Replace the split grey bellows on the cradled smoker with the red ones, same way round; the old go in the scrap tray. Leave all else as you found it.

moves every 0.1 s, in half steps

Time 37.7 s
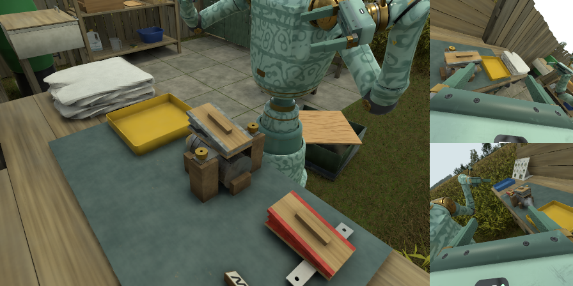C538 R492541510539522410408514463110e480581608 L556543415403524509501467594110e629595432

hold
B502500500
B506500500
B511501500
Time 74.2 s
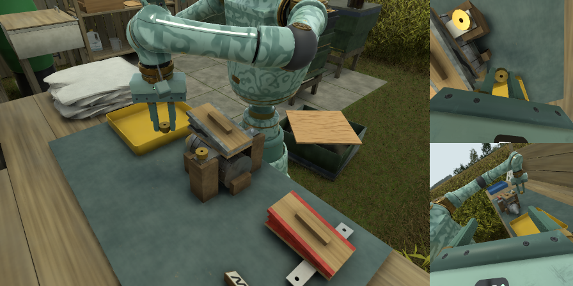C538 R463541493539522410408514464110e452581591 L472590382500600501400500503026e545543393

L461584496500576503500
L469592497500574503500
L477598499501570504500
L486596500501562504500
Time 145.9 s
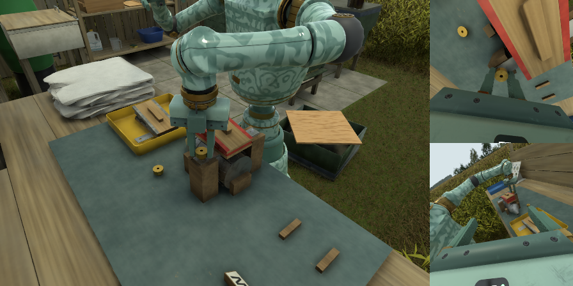C538 R464541493539522410408514464110e452581591 L496593364501600500599499485027e564538388

L501500502500450500510
L501500502501402502500
L501500502501384502500
L501500502500382500500
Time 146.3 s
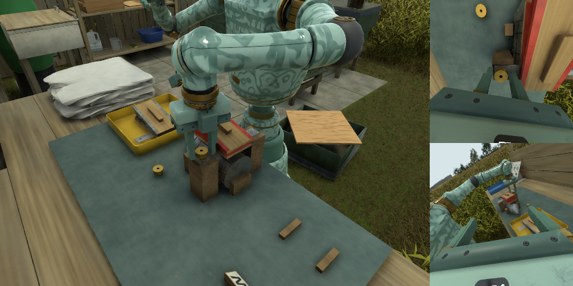C538 R463541493539522410408514464110e452581591 L496593364500600500586500550037e565539388

L500500500502380499500
L500498500503380500500
L502498499500380500500
L503498500500380500500
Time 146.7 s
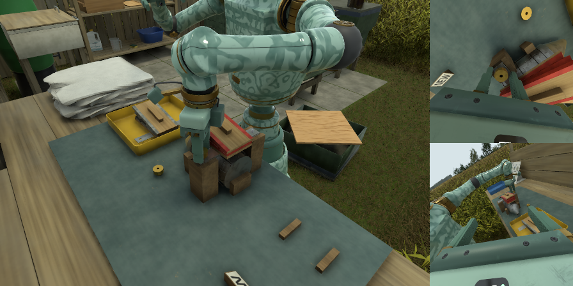C538 R463541493539522410408514464110e452581591 L496593364500600500515500599037e565541388

L501500502500380500500
L500500500500382500500
L500498500502382499500
L501498502503382500500
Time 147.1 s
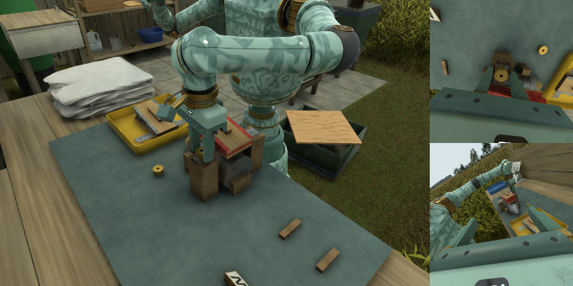C538 R463541493539522410408514464110e452581591 L496593364500600500433500574037e564543388

L501498502500380500500
L503500500500380500500
L500498500500382500500
L500500500500382500500
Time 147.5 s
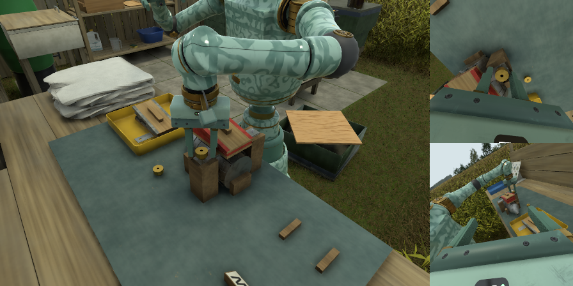C538 R463541493539522410408514464110e452581591 L496593364500600500400500495037e564546388

L500500500501380502500
L500498500503382500500
L503498500502382499500
L501498502500382500500
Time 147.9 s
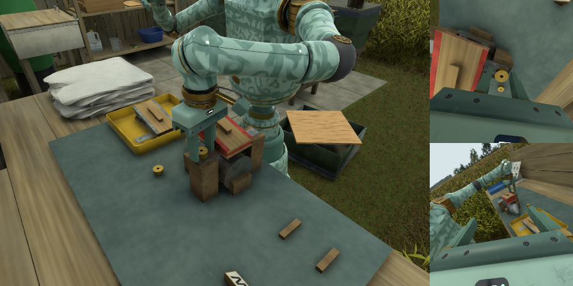C538 R463541493539522410408514464110e452581591 L496593364500600500440500420037e564548389

L501500502500380500500
L500500500503380500500
L500498500501380502500
L500498500500382500500
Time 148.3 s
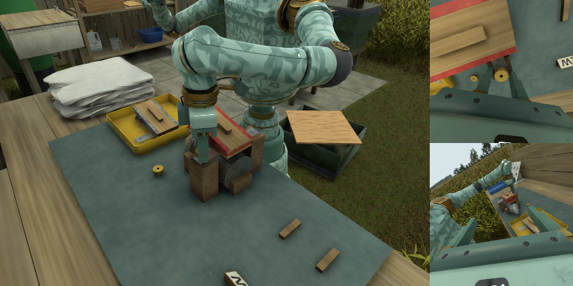C538 R463541493539522410408514464110e452581591 L496593364500600500525500403037e563551389

L501500502502382499500
L501500502503390500479
hold
L502498499500500500500
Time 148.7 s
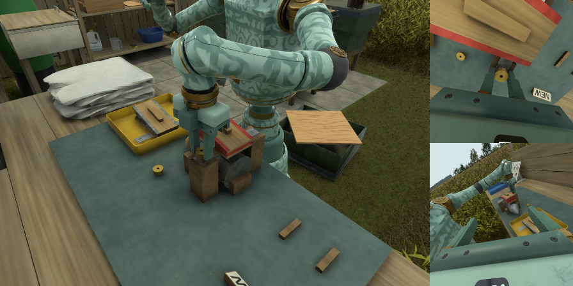C538 R463541493539522410408514464110e452581591 L496593364500600500574500433027e562554389

L502498499498558501500
L502498499498598501500
L500498500497616500500
L500500500497618500500
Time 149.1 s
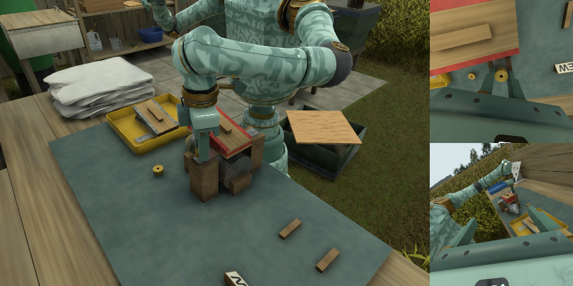C538 R464541493539522410408514464110e452581591 L496593364500600500513500401027e563551389

L501500502497616500500
L501500502497618500500
L501500502497618500500
L501500502497618500500
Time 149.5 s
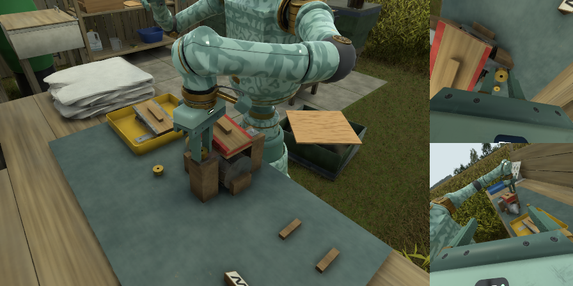C538 R463541493539522410408514464110e452581591 L496593364500600500433500426027e564548389

L501500502497618500500
L501500502498616501500
L501500502498618501500
L501500502498618501500
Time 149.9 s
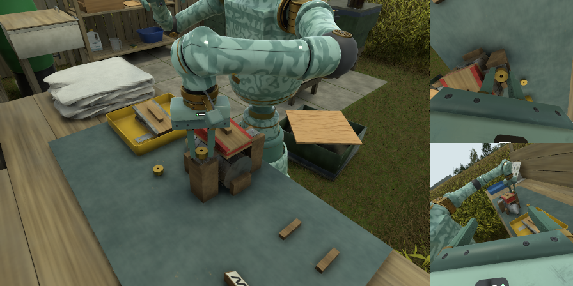C538 R463541493539522410408514464110e452581591 L496593364500600500400500504027e564546388

L502500503498618501500
L502500503498618501500
L502500503498618501500
L502500503498618501500
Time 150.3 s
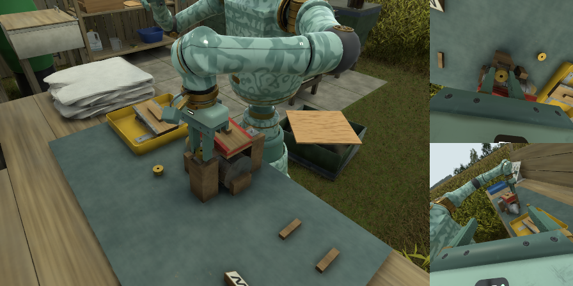C538 R463541493539522410408514464110e452581591 L496593364500600500439500579027e564543388

L502500503500618500500
L502500503500618500500
L501500502499616498500
L501500502497618500500
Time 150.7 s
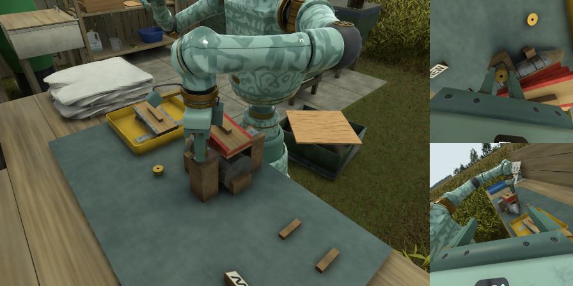C538 R463541493539522410408514464110e452581591 L496593364500600500521500598027e564541388

L501500502498618501500
L501500502498618501500
L501500502498618501500
L501500502498618501500
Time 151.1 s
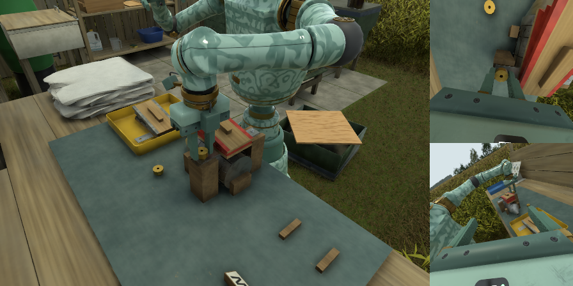C538 R463541493539522410408514464110e452581591 L496593364500600500588500547027e565539388

L501500502498616501500
L500500500498610501500
L500500500498570501500
hold
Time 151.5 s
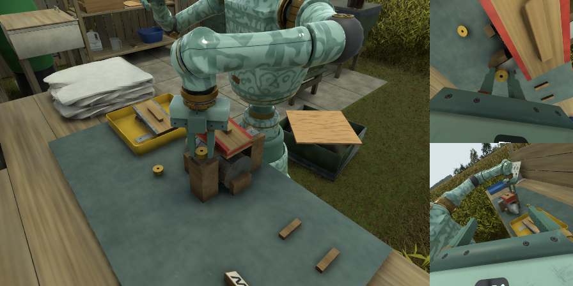C538 R464541493539522410408514464110e452581591 L496593364501600500599499485027e564538388

hold
hold
L500500500498454501510
L500500500500410500500
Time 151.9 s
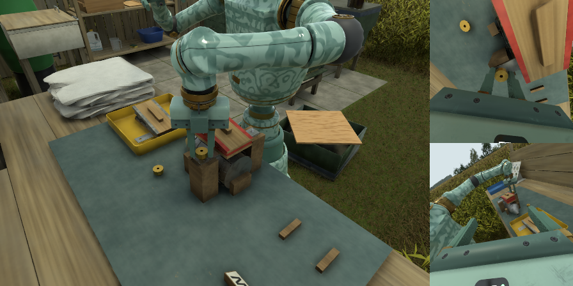C538 R464541493539522410408514464110e452581591 L496593364501600500600499508037e564538388

L501500502501392502500
L500498500501390502500
L502498499500388500500
L500498500500388500500
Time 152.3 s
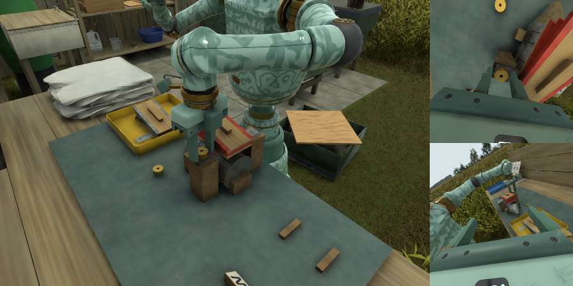C538 R464541493539522410408514464110e452581591 L496593364500600500563500578037e564540388

L501500502500388500500
L501500502501390502500
L503500500500390500500
L502498499502390499500
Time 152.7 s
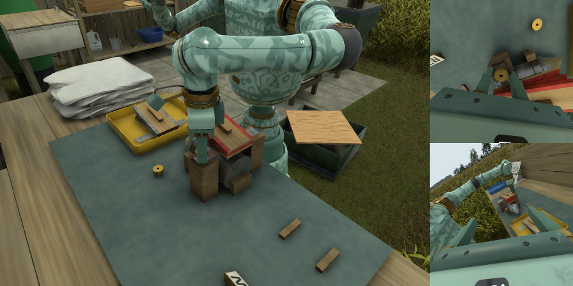C538 R464541493539522410408514464110e452581591 L496593364500600500485500599037e565542388

L500498500502388499500
L500498500500390500500
L501500502500390500500
L501500502501388502500
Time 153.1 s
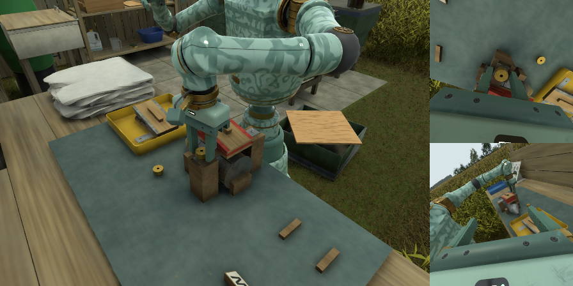C538 R463541493539522410408514464110e452581591 L496593364500600500418500557037e564544388

L501500502500390500500
L500498500502390499500
L500498500502390499500
L500500500500388500500
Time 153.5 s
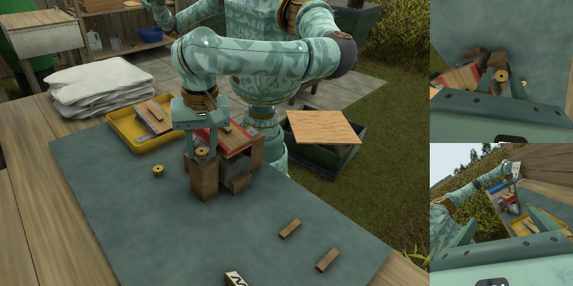C538 R463541493539522410408514464110e452581591 L496593364500600500402500478037e564546388

L501498502500390500500
L501498502501390502500
L500498500501390502500
L502500499502388499500
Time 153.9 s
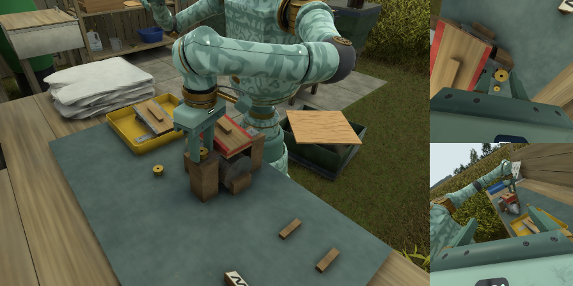C538 R464541493539522410408514464110e452581591 L496593364500600500450500413037e564549389

L501500502502390499500
L501500502500390500500
L501498502500390500500
L502498499501390502500
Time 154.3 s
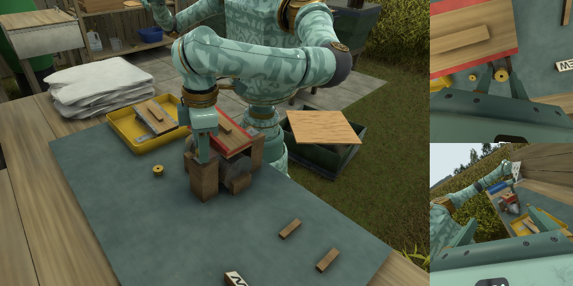C538 R463541493539522410408514464110e452581591 L496593364500600500530499405037e563551389

L502498499501390502500
L500500500502400499479
L501500502502444499500
L502500499500500500500
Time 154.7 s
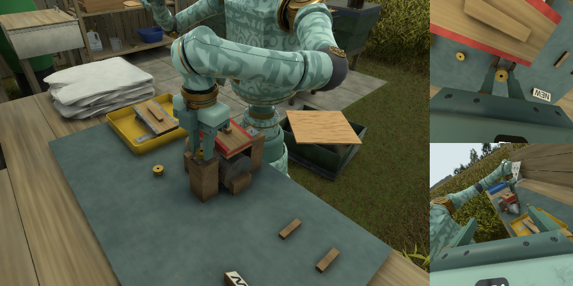C538 R463541494539522410408514464110e452581591 L496593364501600500575500433026e562554389

L502500499498554501500
L502500499498590501500
L500500500500608500500
L500500500499610498500
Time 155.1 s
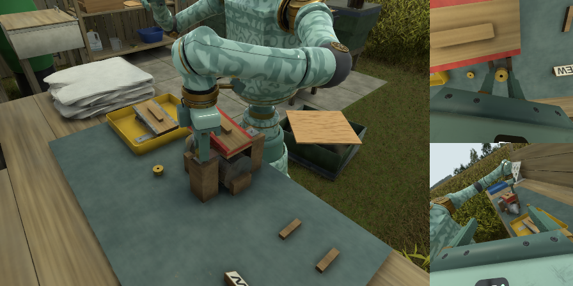C538 R464541493539522410408514464110e452581591 L496593364500600500518500402026e563552389

L501500502497610500500
L501500502498608501500
L501500502498608501500
L501500502497610500500
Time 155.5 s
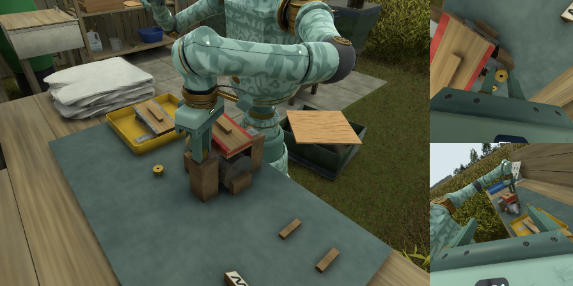C538 R463541493539522410408514464110e452581591 L496593364500600500442500419026e564549389

L501500502497608500500
L501500502498610501500
L501500502498610501500
L501500502498608501500
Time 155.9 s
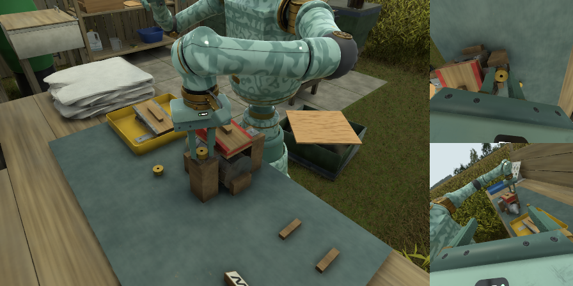C538 R463541493539522410408514464110e452581591 L496593364500600500401500487026e564546388

L501500502498608501500
L501500502498610501500
L501500502500610500500
L501500502500610500500
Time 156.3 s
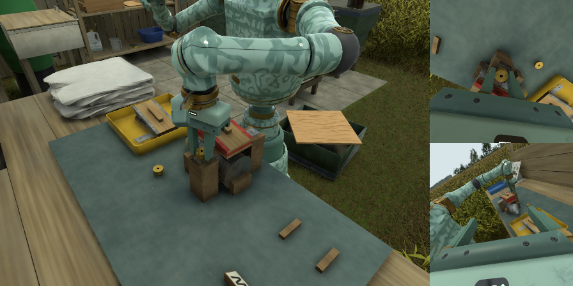C538 R463541493539522410408514464110e452581591 L496593364500600500422500563026e564544388

L501500502498610501500
L501500502498608501500
L501502502498608501500
L501502502497610500500
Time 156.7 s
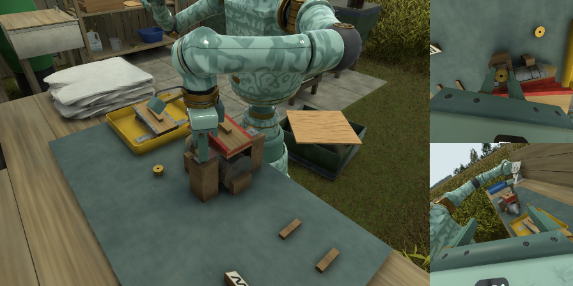C538 R463541493539522410408514464110e452581591 L496593364500600500491500600026e565542388

L501500502497610500500
L501500502499610498500
L501502502500608500500
L501500502498608501500
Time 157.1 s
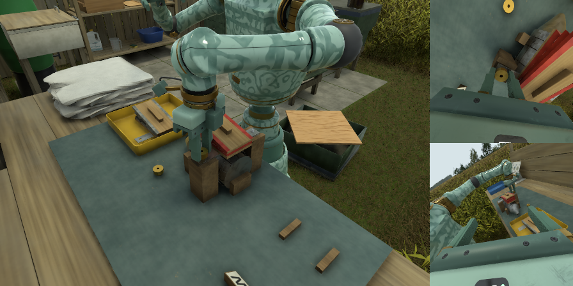C538 R463541493539522410408514464110e452581591 L496593364500600500566500575026e564540388

L501500502498610501500
L501502502498610501500
L501502502498608501500
L501502502498602501500
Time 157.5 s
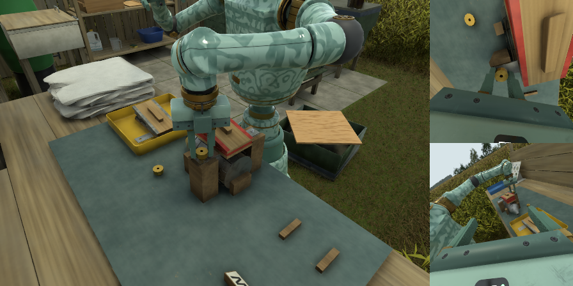C538 R463541493539522410408514464110e452581591 L496593364500600500600500504026e565539388

L500500500498564501500
L500500500500524500500
hold
hold
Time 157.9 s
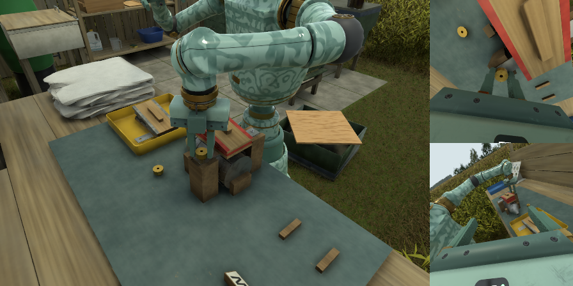C538 R463541493539522410408514464110e452581591 L496593364501600500599499485026e564538388

L501500502500456500511
L501500502500412500500
L501500502500394500500
L500498500501394502500
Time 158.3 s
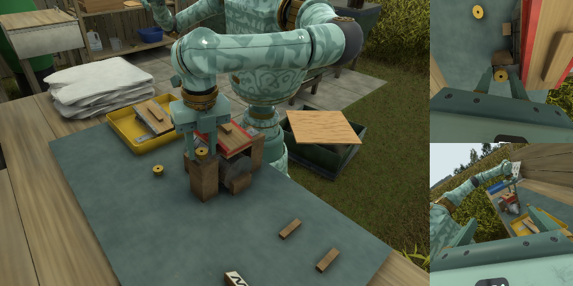C538 R463541493539522410408514464110e452581591 L496593364501600500590500544037e565539388

L502500499501396502500
L502500499500396500500
L500498500502396499500
L498498501500394500500
